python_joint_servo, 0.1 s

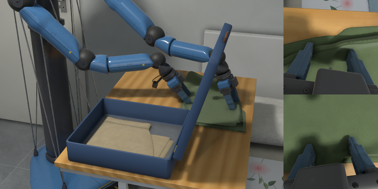R joints -44 36 60 -2 -58 3, 586 269 22, 46 41 -78, 67 -75 0, 65. L joints 12 48 43 -5 -66 11, 768 374 21, 40 16 -91, 37 -93 0, 65. Torso joints 605. Base. Camera 1639 -1017 886, -64 61 -46, 69 72 -1
right.servo_j([-0.772, 0.629, 1.055, -0.031, -1.016, 0.050])
right.gripper.move(0.065)
left.servo_j([0.204, 0.842, 0.742, -0.079, -1.153, 0.193])
left.gripper.move(0.065)
torso.move(0.605)
base.move(0.000, 0.000, 0.000)

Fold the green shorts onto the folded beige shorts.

right.servo_j([-0.770, 0.636, 1.033, -0.027, -1.006, 0.048])
right.gripper.move(0.063)
left.servo_j([0.202, 0.854, 0.709, -0.083, -1.139, 0.195])
left.gripper.move(0.063)
